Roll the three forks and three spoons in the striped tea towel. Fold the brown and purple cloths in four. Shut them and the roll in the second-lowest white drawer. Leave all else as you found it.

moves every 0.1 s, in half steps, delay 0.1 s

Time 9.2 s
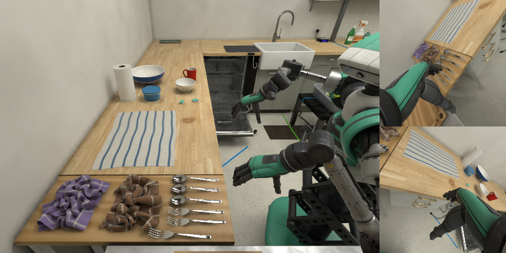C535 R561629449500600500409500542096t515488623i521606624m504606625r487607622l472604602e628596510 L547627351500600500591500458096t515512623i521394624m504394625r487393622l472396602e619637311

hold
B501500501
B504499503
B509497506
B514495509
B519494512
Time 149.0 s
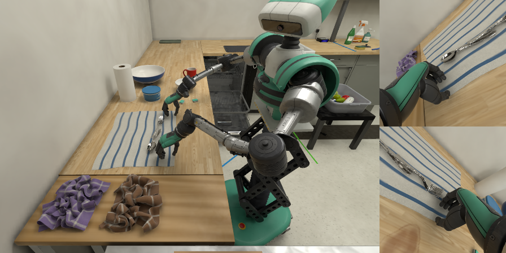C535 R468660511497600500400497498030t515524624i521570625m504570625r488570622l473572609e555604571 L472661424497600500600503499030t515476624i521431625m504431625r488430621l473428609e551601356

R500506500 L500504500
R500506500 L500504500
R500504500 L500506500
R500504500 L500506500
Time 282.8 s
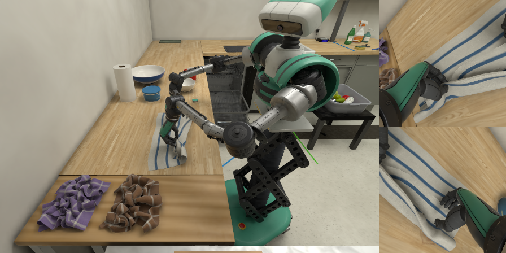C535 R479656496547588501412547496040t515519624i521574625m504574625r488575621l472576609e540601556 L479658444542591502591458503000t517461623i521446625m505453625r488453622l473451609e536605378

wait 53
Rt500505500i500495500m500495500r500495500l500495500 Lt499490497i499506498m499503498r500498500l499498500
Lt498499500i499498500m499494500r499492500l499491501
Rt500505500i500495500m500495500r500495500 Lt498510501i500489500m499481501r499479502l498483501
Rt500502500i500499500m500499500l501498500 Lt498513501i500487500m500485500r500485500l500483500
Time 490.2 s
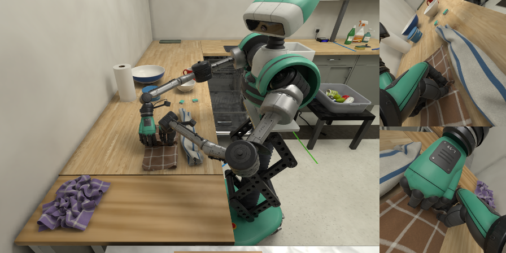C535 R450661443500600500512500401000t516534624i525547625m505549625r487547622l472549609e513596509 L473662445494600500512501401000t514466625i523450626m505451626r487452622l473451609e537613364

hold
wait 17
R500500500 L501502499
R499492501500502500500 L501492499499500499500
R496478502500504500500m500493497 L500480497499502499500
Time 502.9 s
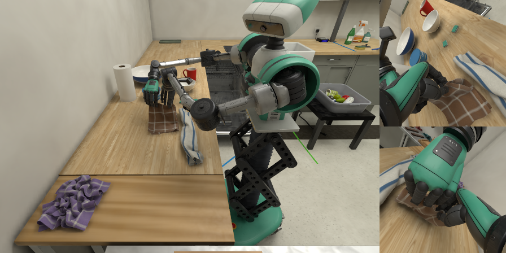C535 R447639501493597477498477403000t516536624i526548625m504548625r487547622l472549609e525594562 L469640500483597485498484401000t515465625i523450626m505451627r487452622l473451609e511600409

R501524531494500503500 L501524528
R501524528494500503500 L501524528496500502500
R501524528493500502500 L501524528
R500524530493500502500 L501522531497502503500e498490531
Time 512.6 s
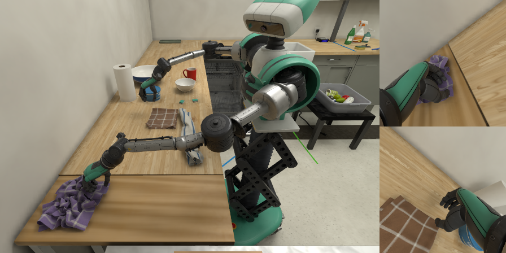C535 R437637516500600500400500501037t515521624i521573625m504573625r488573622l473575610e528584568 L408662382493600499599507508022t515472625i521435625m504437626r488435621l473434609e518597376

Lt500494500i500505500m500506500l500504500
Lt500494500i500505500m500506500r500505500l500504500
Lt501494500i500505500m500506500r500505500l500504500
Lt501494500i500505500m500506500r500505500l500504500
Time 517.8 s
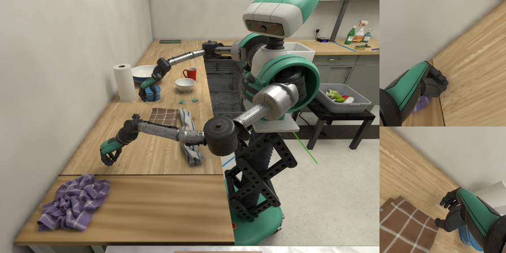C535 R436637516500600500400500501037t515521624i521573625m504573625r488573622l473575610e528584568 L415656410490599500599510499000t513456623i522449626m504449625r488449622l472447609e520597372

L496480466501498496500t501522501i501483501m499483501r500482501l500482500
L494476454501498496500t500519501i500483500m500487500r500488499
L492478449500498494500i499490499m500491499r500492499l501491499
L494484451500498494500t500504500r500496499l501496500
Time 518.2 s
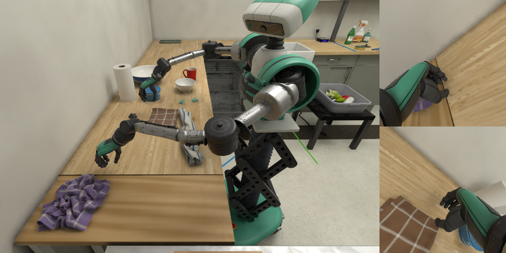C535 R436637516500600500400500501037t515521624i521573625m504573625r488573622l473575610e528584568 L414653404492600501600508500026t514474624i523433626m503433626r488433622l472431609e521595371

L494490451500496494500i499499500
L492494449500496494500
L491500445500498494500t501499500i499501499
L491508442500498494500
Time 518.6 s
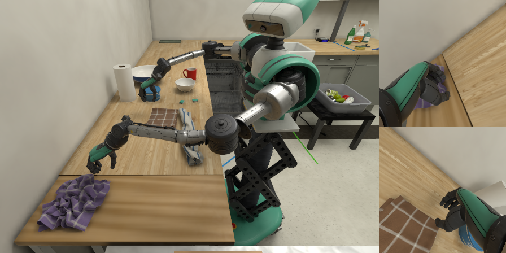C535 R436637516500600500400500501037t515521624i521573625m504573625r488573622l473575610e528584568 L413650393496600500600504502035t514478624i522428626m504429625r487429621l473427609e520594370

L492514447500498494500
L495522458
L497530473500498497500
L500538489
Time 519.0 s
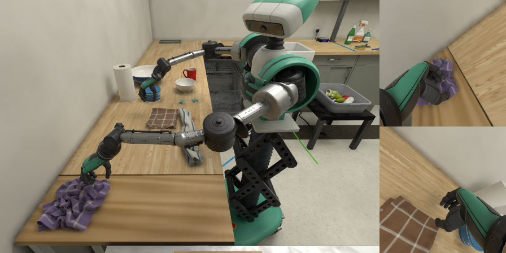C535 R436637516500600500400500501037t515521624i521573625m504573625r488573622l473575610e528584568 L411653382500600500600500503033t515477624i521429625m504429625r487429621l473427609e519594373

L500538497
L500534500
L500520500
hold
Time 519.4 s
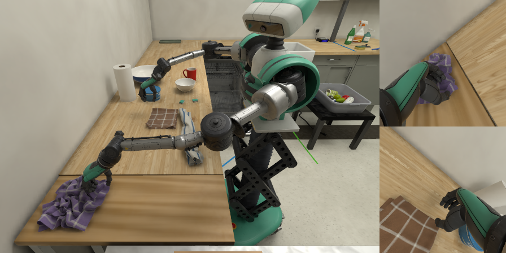C535 R436638516500600500400500501037t515521624i521573625m504573625r488573622l473575610e528584568 L411661380501600500600499504033t515477624i521429625m504429625r487429621l473427609e518596377

hold
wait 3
L500502500
L500506500
L500508500
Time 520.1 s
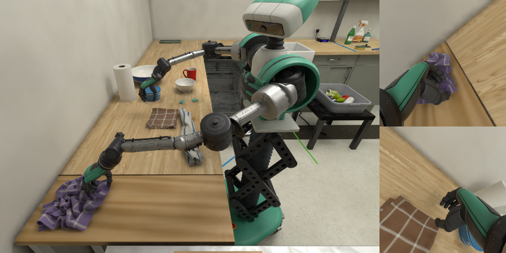C535 R436637516500600500400500501037t515521624i521573625m504573625r488573622l473575610e528584568 L411662381501600500600499504033t515477624i521429625m504429625r487429621l473427609e517597377

L501508499t500497500m500501500r500504500l500504500
L503508500t500493499i500503500m500502500r500505500l500505500
L503510500t501490498i500504499m500503499
Lr500503500l500503500
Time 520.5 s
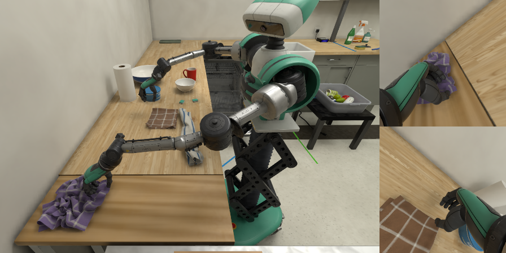C535 R437637516500600500400500501037t515521624i521573625m504573625r488573622l473575610e528584568 L411663381501600500600499504030t515475624i521430625m504430625r487432621l473430609e517597378

Lt500498500i500502500m500502500r500502500l500502500
Lt499502501i500500501m500500501
Lt499504501r500501500l500501500
L503510500m500500501r500502500l500502500
Lm500501501
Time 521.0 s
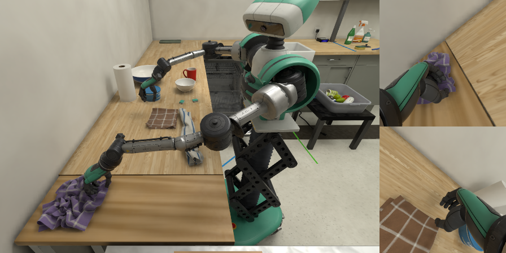C535 R437637516500600500400500501037t515521624i521573625m504573625r488573622l473575610e528584568 L411663381500600500600500504023t515470623i521433625m504432625r488435621l472433609e517597378

Lt500502501
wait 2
L499502499
Lt500504500i500497500m500498500r500497500l500498500
L497498500500500497500t500507500i500494500m500494500r500492500l500492500
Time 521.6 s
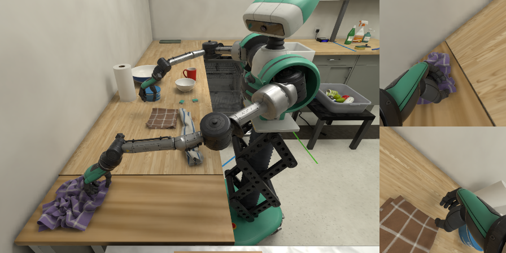C535 R437637516500600500400500501037t515521624i521573625m504573625r488573622l473575610e528584568 L410663381500600500600500504024t515472624i521433625m504433625r488437621l472435609e517597378

L497494500t500509500i500492500m500492500r500489500l500489500
L496494502i500493501m500493501r500490500l500490500
L497496500
L497498500i500499500
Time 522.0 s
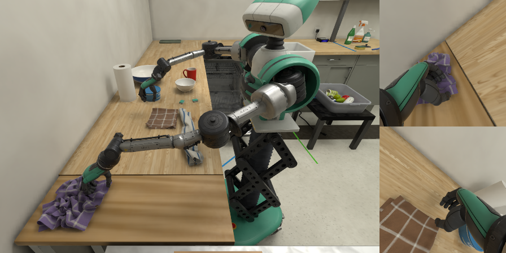C535 R436637516500600500400500501037t515521624i521573625m504573625r488573622l473575610e528584568 L410662380502600500600498504040t515480624i521425625m504426625r487427621l472424610e516596380

hold
hold
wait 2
L501502501
L501506501
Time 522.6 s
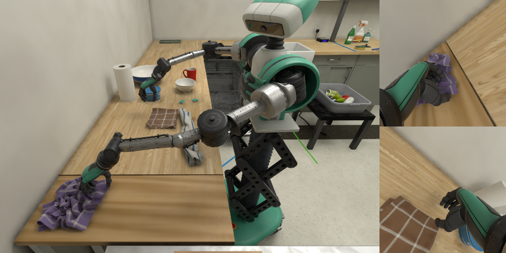C535 R436637516500600500400500501037t515521624i521573625m504573625r488573622l473575610e528584568 L409662380502600500600498504042t515481624i521425625m504425626r487424621l472422610e515596381

L500510500
L500510500
L501510499
L503510500m501499500
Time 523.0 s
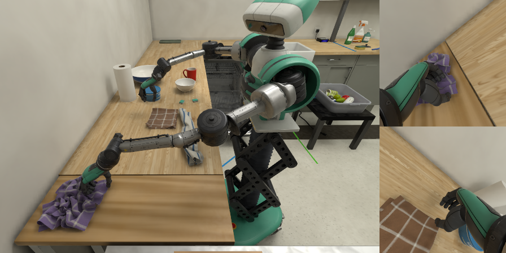C535 R437637516500600500400500501037t515521624i521573625m504573625r488573622l473575610e528584568 L409663381501600500600499504042t515482624i521425625m504425625r487424621l472422610e515596382

hold
hold
L501510499i500500501
Lm500498501
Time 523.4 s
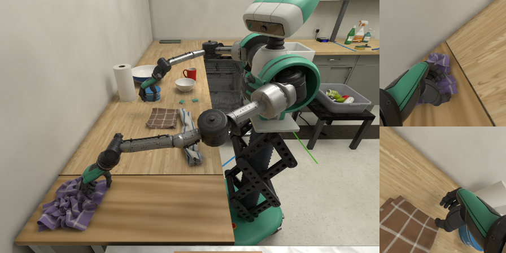C535 R437637516500600500400500501037t515521624i521573625m504573625r488573622l473575610e528584568 L409663381501600500600499504042t515482624i521425625m504425625r487424621l472422610e515596382

hold
L503512500
hold
Li501498500
Lt500498500i501503500m500502500r500503500l500501500
Lt500496500i500505500m500504500r500505500l500504500
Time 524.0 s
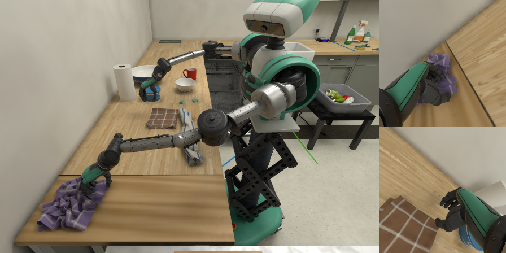C535 R437637516500600500400500501037t515521624i521573625m504573625r488573622l473575610e528584568 L409663381500600500600500504041t515482624i521426625m504425625r487424621l472422610e515596382

L506510500t500496500m500504500
Lt500496500i500505500m500504500r500505500l500504500
Lt500497500i500505500m500504500r500505500l500504500
Lt500497500i500505500m500504500r500505500l500505500
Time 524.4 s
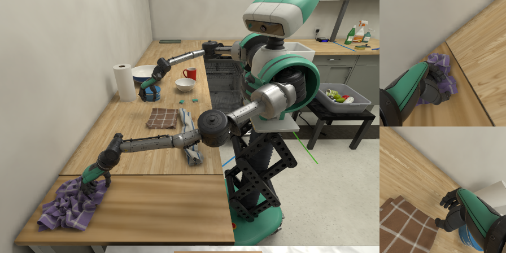C535 R437637516500600500400500501037t515521624i521573625m504573625r488573622l473575610e528584568 L409663381500600500600500504033t515477624i521429625m504429625r488430621l472427610e515596381

L504512498t500497500i500506500m500504500r500505500l500505500
Lt500497500i500506500m500504500r500505500l500505500
Lt500496500i500506500m500504500r500505500l500506500
L504510498i500506500m500504500r500505500l500506500
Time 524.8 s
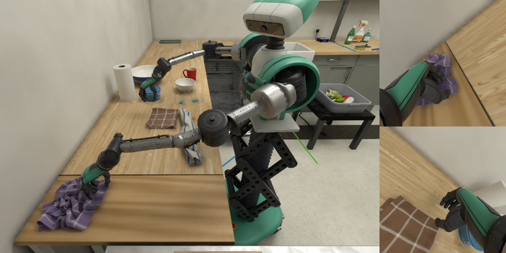C535 R437637516500600500400500501037t515521624i521573625m504573625r488573622l473575610e528584568 L409663381500600500600500504025t515474624i521434626m504434625r488437621l472433610e515596382

Lt500496500i500506500m500504500r500505500l500506500
Lt499496500i500506499m500505500r500505500l500506500
Lt499496500i500507499m500505500r500505500l501506500
Lt500496500i500506500m500505500r500505500l501506500
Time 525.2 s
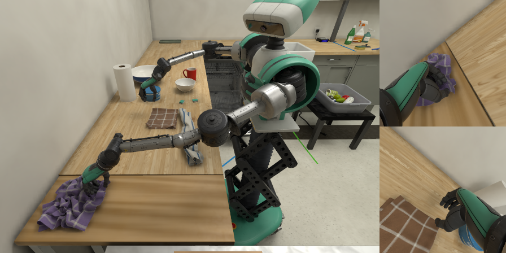C535 R437637516500600500400500501037t515521624i521573625m504573625r488573622l473575610e528584568 L409663381501600500600499504015t515470624i521441625m504439625r488443622l472441610e515596382

L504510498t500495500m500504500r500505500l500506500
Lt500495500i500505500m500504500r500505500l500506500
Lt500494500i500506500m500505500r500505500l500506499
Lt500493500i500502500m500505500r500505500
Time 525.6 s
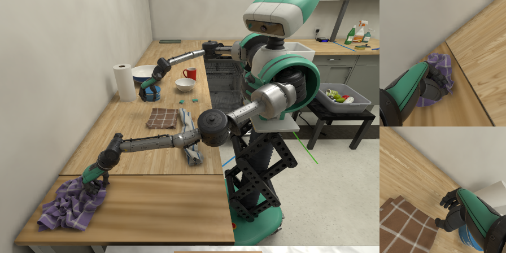C535 R437637516500600500400500501037t515521624i521573625m504573625r488573622l473575610e528584568 L409662381501600500600499504007t515466625i521445626m504444625r487449622l472448610e515596382

Lt500493499i500500499m500505500
Lt501492499i500499499m500505500
Lt501494498i500503499m500501499
Lt502487496i499509497m500503498
Lt502479492i499513495m500505497
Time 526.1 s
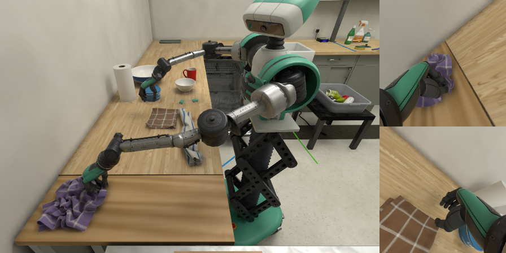C535 R437637516500600500400500501037t515521624i521573625m504573625r488573622l473575610e528584568 L409662381501600500600499504002t514464625i521448626m504447626r488453622l472451609e515596382

L503510497t503474490i499515494m500507497
hold
hold
L504512496i494511495
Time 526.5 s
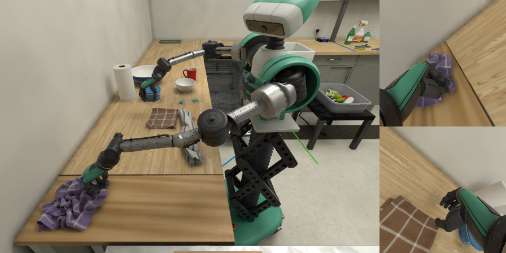C535 R437637516500600500400500501037t515521624i521573625m504573625r488573622l473575610e528584568 L409662381501600500600499504000t515464625i526452625m503446626r488454621l472451609e515596382

hold
L506510497
Li497512495
L504512496
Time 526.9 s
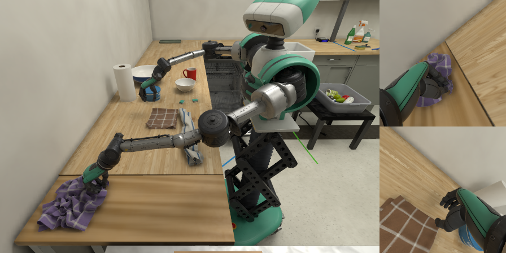C535 R437637516500600500400500501037t515521624i521573625m504573625r488573622l473575610e528584568 L410662381501600500600499503001t513464625i522450626m503446626r488454621l472451609e516596381

L506512497
hold
L506510497
hold
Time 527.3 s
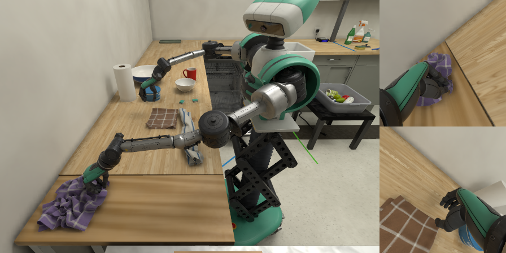C535 R437637516500600500400500501037t515521624i521573625m504573625r488573622l473575610e528584568 L410662381501600500600499503001t513464625i523450625m503446626r488454621l472451609e516597380

L506512497
hold
L507510495
hold
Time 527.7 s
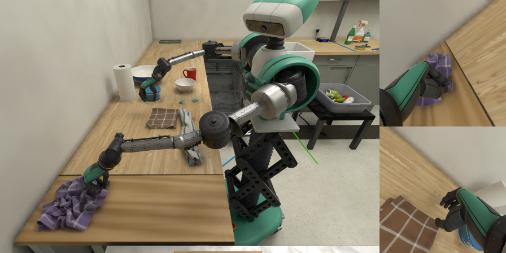C535 R437637516500600500400500501037t515521624i521573625m504573625r488573622l473575610e528584568 L410662381501600500600499503001t513464625i523451625m503446626r488454621l472451609e516597379

L506510497
L506512497
hold
L506510497
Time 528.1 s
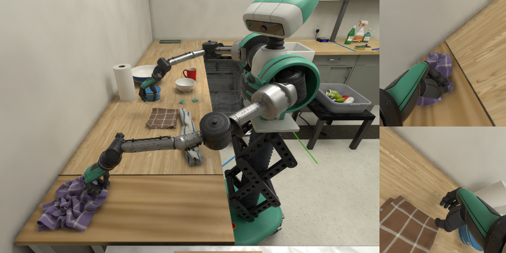C535 R437637516500600500400500501037t515521624i521573625m504573625r488573622l473575610e528584568 L411662381501600500600499503001t513464625i523450625m503446626r488454621l472451609e517597378

hold
hold
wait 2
L503500500500500500500
L506496500
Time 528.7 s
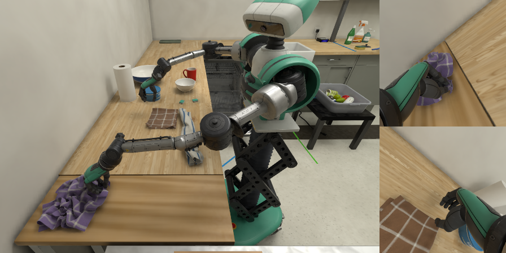C535 R437637516500600500400500501037t515521624i521573625m504573625r488573622l473575610e528584568 L411662381501600500600499503001t513464625i523451625m503446626r488454621l472451609e517597378

L506488500
L504478501500500503500
L502474504
L503480503
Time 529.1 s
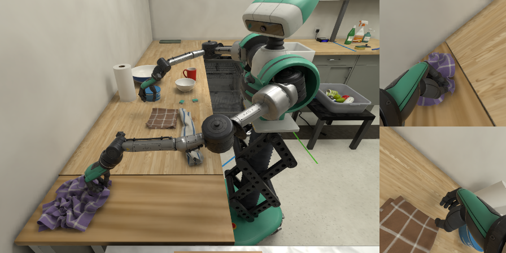C535 R436638516500600500400500501037t515521624i521573625m504573625r488573622l473575610e528584568 L412660381500600500600500503000t513464625i522451625m503445626r488454621l472451609e519597375

hold
hold
hold
hold
